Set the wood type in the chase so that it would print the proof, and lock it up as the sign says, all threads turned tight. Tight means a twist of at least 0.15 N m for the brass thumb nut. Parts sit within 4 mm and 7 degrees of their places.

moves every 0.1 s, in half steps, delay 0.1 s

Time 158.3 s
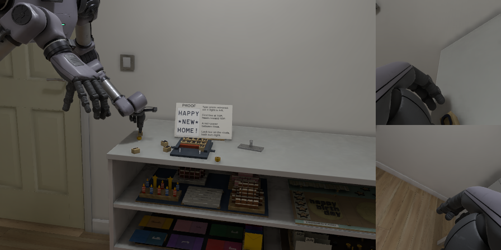C515 R437553472500600500591500458096t515488623i526605624m505606625r484606622l460602603e350549463 L442631707497597522513522403039t515480624i523426625m505426625r489460566l473462559e381540682

L500520500t500494500i500504500m500505500
L500512498
L500506500t500495500i500504500m500505500
Lt500495500i500504500m500505500
Lt500501500i500504500m500499500
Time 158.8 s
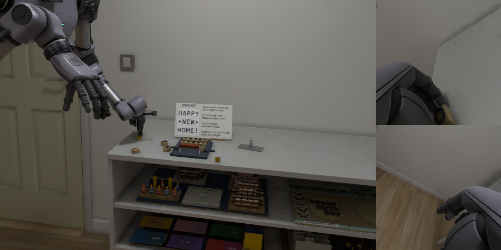C515 R437553472500600500591500458096t515488623i526605624m505606625r484606622l460602603e350549463 L442634707497597522513522403029t515475625i523430625m505431625r489460566l473462559e381544678

Lt501496499i500501500m500501499
L500500498t501491498i500502500m500503499r500500497l500500498
L509494491500502500500t501490498i500502499m500504499
L522486481i500504499m500505499r500500497l500500497
L542474463500506500500i500505499r500500497
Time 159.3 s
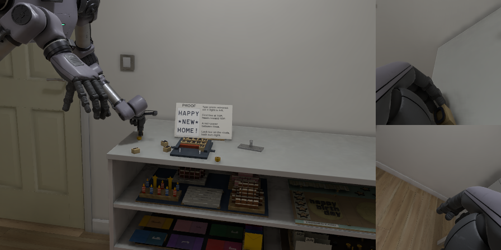C515 R437553472500600500591500458096t515488623i526605624m505606625r484606622l460602603e350549463 L443633706497597522512522403028t515473624i522431625m505431625r489460563l473462557e381544678

L563464447500508500500l500500498
L579458431500510500500r500500497l500500498
L590460422500512500500
L593470417500514500500t500491498r500499497l500499498
L593480417500514500500
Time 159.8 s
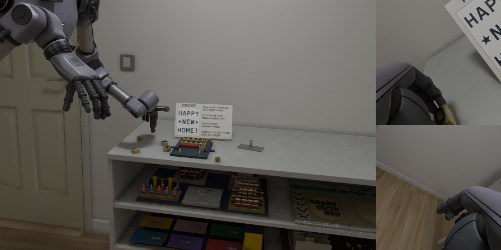C515 R437553472500600500591500458096t515488623i526605624m505606625r484606622l460602603e350550463 L461624690499597522504522403027t515474624i522431625m505432625r489460559l473462554e388550673

L593490417500512500500r500499498l500499498
L591498417500512500500
L592502419500512500500t501491498r500499498l500499498
L593502417500514500500
L592500419500512498500
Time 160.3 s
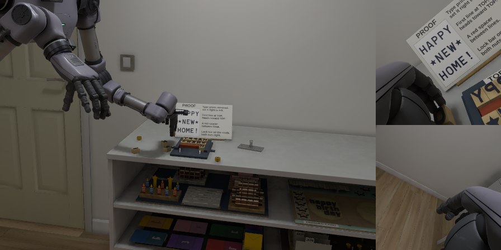C515 R437553472500600500591500458096t515488623i526605624m505606625r484606622l460602603e350550463 L486622668501597522493522403027t514474624i522431625m505432625r488458556l472460551e403563651

L590502420500512498500
L584510424500512498500
L570518438500510500500
L547524456500508500500
L531524470
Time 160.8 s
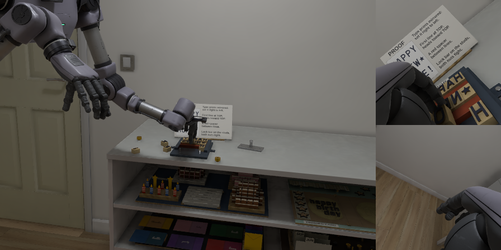C515 R437553472500600500591500458096t515488623i526605624m505606625r484606622l460602603e350550463 L507625649503597522483523404027t514474624i522431625m505432625r488458556l472460551e421566629

L513516489
hold
hold
hold
hold
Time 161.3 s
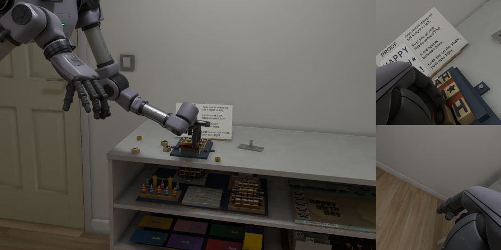C515 R437553472500600500591500458096t515488623i526605624m505606625r484606622l460602603e350549463 L510628646504597522482523404027t514474624i522431625m505432625r488458556l472460551e426565625

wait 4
L500502502498502500500
L500506504496502502500
L502512504
L502516502
L504514502
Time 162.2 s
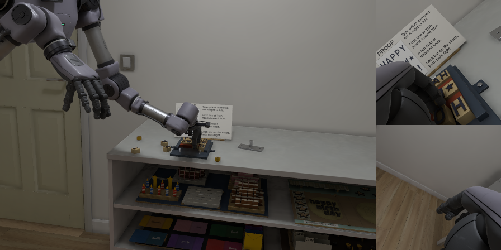C515 R437553472500600500591500458096t515488623i526605624m505606625r484606622l460602603e350549463 L510629647503598521481521404027t514474624i522431625m505432625r488458556l472460551e426565625

L504508504
L507502505
L506502503t501493499i500503499m500504499
Lt500498500i500501500m500501500
Lt500500499i500499500m500499500
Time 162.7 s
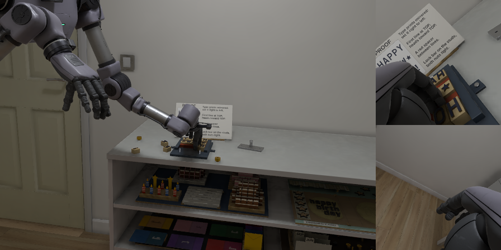C515 R437553472500600500591500458096t515488623i526605624m505606625r484606622l460602603e350549463 L512631648503598521481521404028t514474625i522432625m505432625r488458556l472460551e428564625

Lt500500499
Li500498500m500498500
Lt500501500i500498500
Lt500502500i500496500m500496500
Lt500503500
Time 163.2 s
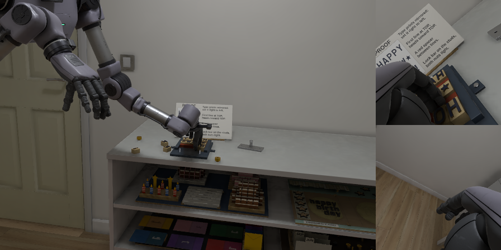C515 R437553472500600500591500458096t515488623i526605624m505606625r484606622l460602603e350549463 L512631648503598521481521404032t514476624i523429625m505430625r488458556l472460551e428564624

Lt500502500i500499500m500496500
Lm500499500r500500501l500500501
Li500501500m500500501
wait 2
L500500498
L500496498
L500486496
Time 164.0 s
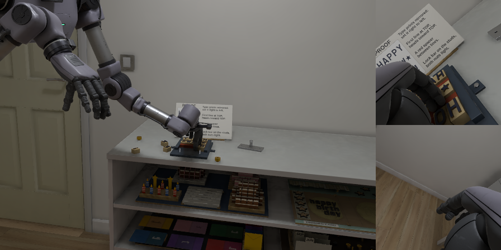C515 R437553472500600500591500458096t515488623i526605624m505606625r484606622l460602603e350549463 L512631648503598521481521404036t514479624i523428625m505428626r488458556l472460552e428564624

L498478496498498500500t501500500r500501503l500501502
L490474503496494500500r500501505l500502505
L481474512494488501500t501502500i500498500m500499499r500501505l500502505
L461474526488476501500r500501505l500501504
L444476536480464500500m500499500r500501504l500500503
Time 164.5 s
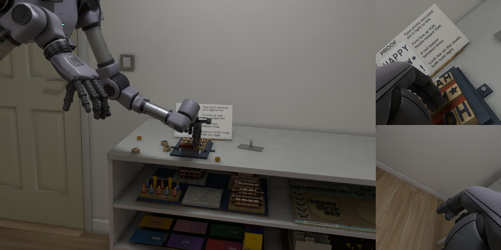C515 R437553472500600500591500458096t515488623i526605624m505606625r484606622l460602603e350549463 L510626648502598518485518403037t515479624i523427625m505427625r488459561l473462556e426565627

L427486548476456499500r500501503l500500502
L417494553472450497500
L410500556469446495500r500500501
L412502556471446493500
L419510551475450493500
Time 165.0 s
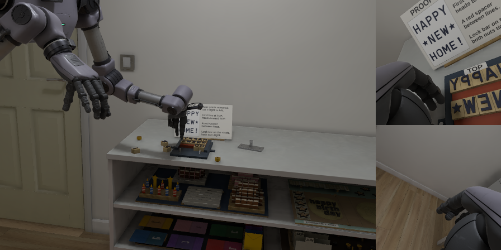C515 R437553472500600500591500458096t515488623i526605624m505606625r484606622l460602603e350549463 L491622659502600496524496403039t515480624i523426625m505426625r489460565l473462559e415562649

L430516542479458492500
L447522530483468494500
L466522520490480497500
L487514508
L496504502498498500500
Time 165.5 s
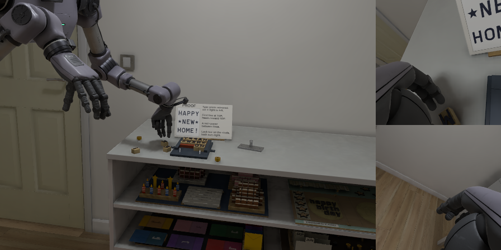C515 R437553472500600500591500458096t515488623i526605624m505606625r484606622l460602603e350549463 L475626668512598482554478418039t515480624i523426625m505426625r489460566l473462559e405551672

hold
hold
L500504500
L500510498
L498518498500498500500
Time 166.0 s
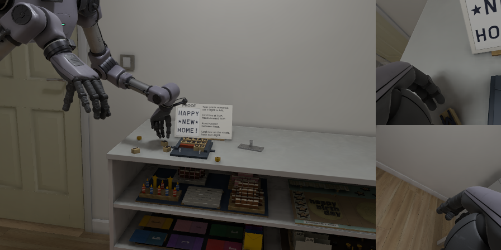C515 R437553472500600500591500458096t515488623i526605624m505606625r484606622l460602603e350549463 L475627669512597481554477419039t515480624i523426625m505426625r489460566l473462559e405551672

L498524498
L500526500
L500524498t500499500i500502500m500502500
L500518500t500496500i500505500m500505500
L500512500m500505500
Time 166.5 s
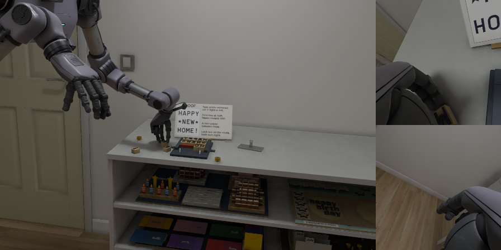C515 R437553472500600500591500458096t515488623i526605624m505606625r484606622l460602603e350549463 L474633668512597481555477420039t515480624i523426625m505427625r489460566l473462559e405554668

Lt500496500i500505500m500505500
Lt500497500i500505500m500505500
L500500500t500501500i500505500m500501500
Lt500498500i500501500m500501499
L500500500500502500500t500492498i500501499m500503498r500500498l500500498
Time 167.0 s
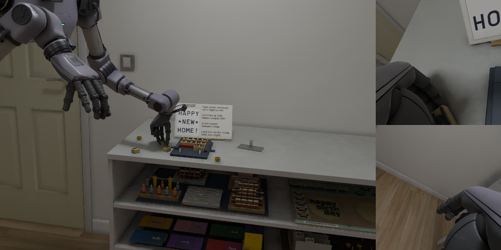C515 R437553472500600500591500458096t515488623i526605624m505606625r484606622l460602603e350549463 L474634668513597481555478420030t515478624i522433626m505433626r489460566l473462559e405555666

L502494500500508500500t501489498i500502499m500504498r500500497
L506486497500518500500i500504499m500504499r500500497l500500497
L511474495500534500500t501492499m500505499r500500497
L515464492500550500500r500500497l500500498
L519458490500564500500r500500497l500500498
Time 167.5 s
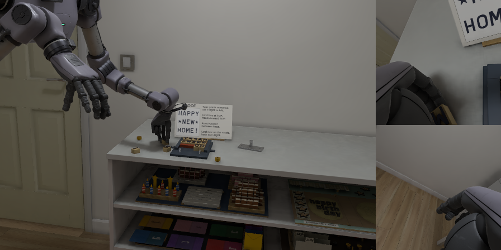C515 R437553472500600500591500458096t515488623i526605624m505606625r484606622l460602603e350549463 L476631667510597480543477413028t515475624i522432625m505433625r489460562l473462556e404554668

L521458488500572500500
L523468485500576500500r500499497l500499498
L523482485500576500500
L523492485498576500500
L523496485498576500500r500499498l500499498
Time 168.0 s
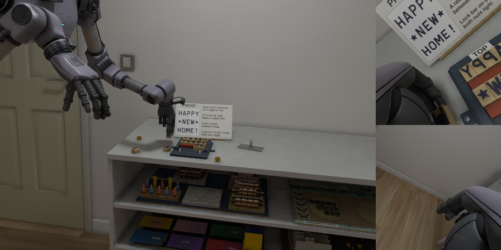C515 R437553472500600500591500458096t515488623i526605624m505606625r484606622l460602603e350549463 L481623664495597478482478404028t515476624i522433625m505433625r488459558l473462553e401550674

L523500485500576498500
L522500483500576498500
L520500484500578498500
L523500485500576500500
L521500486500576500500
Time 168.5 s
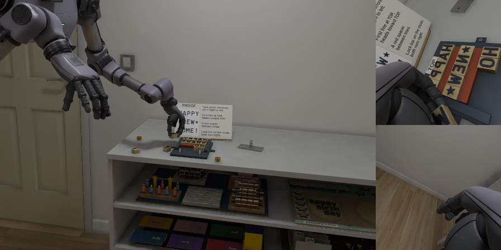C515 R437553472500600500591500458096t515488623i526605624m505606625r484606622l460602603e350549463 L486622660482597486424478439028t515476624i522433625m505433625r488458556l472461551e400546678

L522500483498576500500
L520500484498576500500
L520500484500576500500
L520500484500578498500
L520500484498578498500
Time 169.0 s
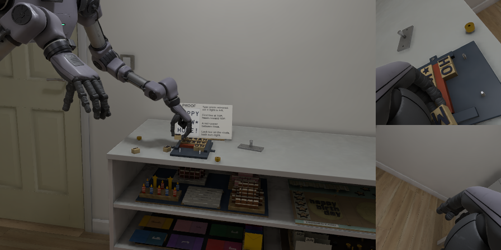C515 R437553472500600500591500458096t515488623i526605624m505606625r484606622l460602603e350549463 L491622657477597500403477501028t515476624i522433625m505433625r488458556l472461551e405543681

L519498486500576500500
L520498484500578500500
L518500484500576500500
L518500484500578500500
L518500484500578500500
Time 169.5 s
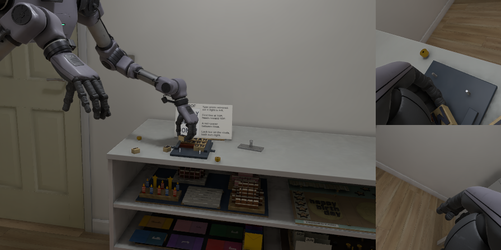C515 R437553472500600500591500458096t515488623i526605624m505606625r484606622l460602603e350550463 L497622653483597515427478564028t515476624i522433625m505433625r488458556l472461551e414542681

L518498484500578500500
L517498486500576500500
L517502486500578500500
L517510486500570500500
L515520488500560500500
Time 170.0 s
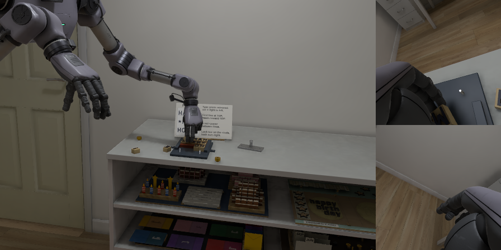C515 R437553472500600500591500458096t515488623i526605624m505606625r484606622l460602603e350550463 L502622649497598522485478596028t515476624i522433625m505433625r488458556l472461551e426546671

L509524493500544500500
L506524495500528500500
L502514500
L502506498
L500500500502500500500
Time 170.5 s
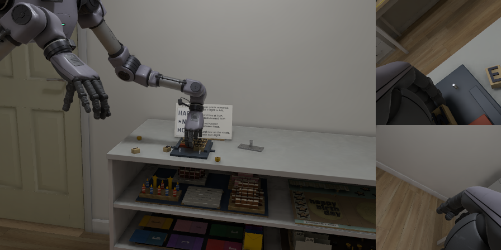C515 R437553472500600500591500458096t515488623i526605624m505606625r484606622l460602603e350550463 L504628647504598521519479596028t515476624i522433625m505433625r488458556l472461551e434550660

hold
hold
L502504502498502498500
L504510504498504496500
L502514504
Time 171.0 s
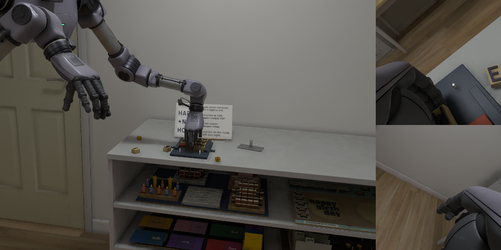C515 R437553472500600500591500458096t515488623i526605624m505606625r484606622l460602603e350549463 L504628647505598521520478596028t515476624i522433625m505433625r488458556l472461551e434550660

L500516502
L502514502
L504508502
L506502499
L504502500t499494499i500503500m500503499r500499500l500499500
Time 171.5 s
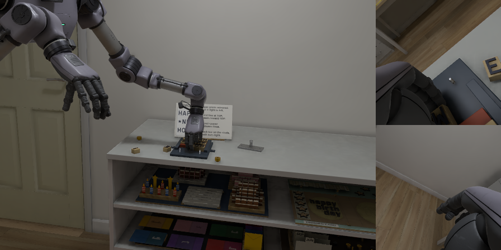C515 R437553472500600500591500458096t515488623i526605624m505606625r484606622l460602603e350549463 L505631648506598521521478595028t516476624i522433625m505433625r488458556l472461551e436551658

Lt500498500i500501500m500501500
Lt500501500i500500499m500499500r500501500l500501500
Li500499500r500501500l500501500
Lt500501500i500499500m500499500
Lt500501500i500499500m500499500
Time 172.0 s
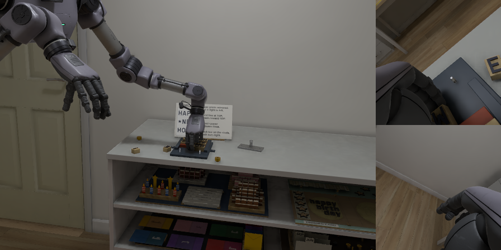C515 R437553472500600500591500458096t515488623i526605624m505606625r484606622l460602603e350549463 L506631648506598521521478595030t516477624i522431625m505432626r488458556l472461551e436551657

Lt500503500i500498500m500498500
Lt500504500
hold
hold
hold
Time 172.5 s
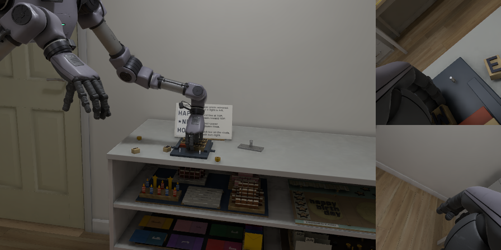C515 R437553472500600500591500458096t515488623i526605624m505606625r484606622l460602603e350549463 L506631648506598521521478595036t516480624i523429625m505430626r488458556l472461551e436551657

hold
L500500500502500498500t500499500
L500498498510500497500
L500496498520500496500i500499500m500498500r500501504l500501503
L500496498522498496500t499499500r500501505l500501505
L500496500520498496500r500500507l500502505
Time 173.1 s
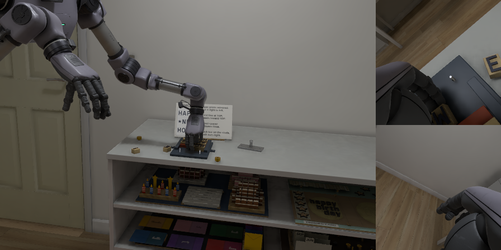C515 R437553472500600500591500458096t515488623i526605624m505606625r484606622l460602603e350549463 L506631648509595530520469593036t516480624i523429626m505429626r488459558l473462553e434552656

L500498504r500501506l500501505
hold
L500500504r500501503
Lr500500501
hold
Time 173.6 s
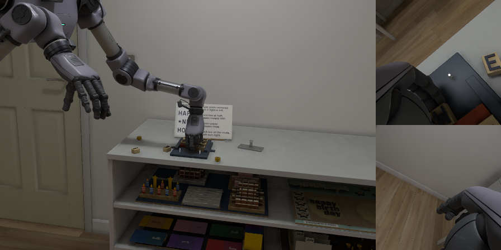C515 R437553472500600500591500458096t515488623i526605624m505606625r484606622l460602603e350549463 L506630649510593536519463591036t515479624i523428626m505428626r489460566l473463559e433554655

hold
L499500494
L499496490
L499484490
L498470496500502500500
L486464502498506500500
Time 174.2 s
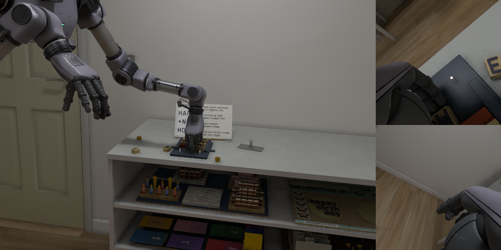C515 R437553472500600500591500458096t515488623i526605624m505606625r484606622l460602603e350549463 L506629647510593536519463591036t515479624i523428626m505428626r489460566l473463559e432554655

L468466504496512502500t500501500i500498500m500498500
L440480507492522505500
L416494507487534508500
L402508509485538510500t500501500
L408518508487536509500
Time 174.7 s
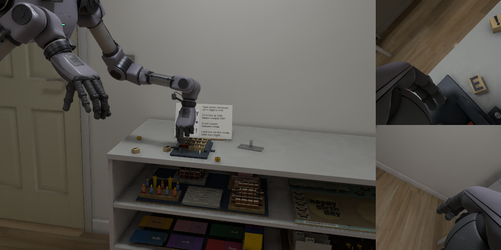C515 R437553472500600500591500458096t515488623i526605624m505606625r484606622l460602603e350549463 L494622648513595529534468588039t515480624i523426626m505426626r489460566l473463559e423550668

L428522506489530507500
L454522503493520507500
L480514502
hold
hold
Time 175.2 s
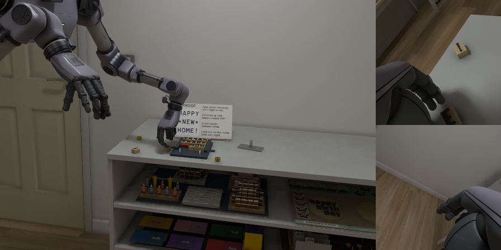C515 R437553472500600500591500458096t515488623i526605624m505606625r484606622l460602603e350549463 L479627649513597519555477580039t515480624i523426626m505426626r489460566l473463559e416547675

L500500500
hold
L500504498
L500508498498502500500
L500516498
L500522498
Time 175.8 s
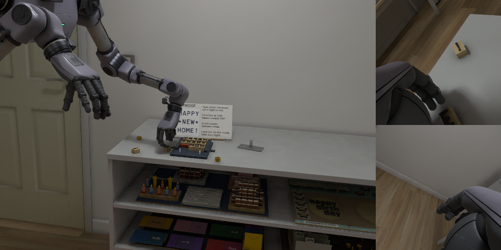C515 R437553472500600500591500458096t515488623i526605624m505606625r484606622l460602603e350549463 L478628649512598518555478580039t515480624i523426626m505426626r489460566l473463559e416548674

L500526498
L500526500t500499500i500502500m500503500
L500518500t500495500i499506500m500506500
L500512500
Lt500496500i499506499m500506499
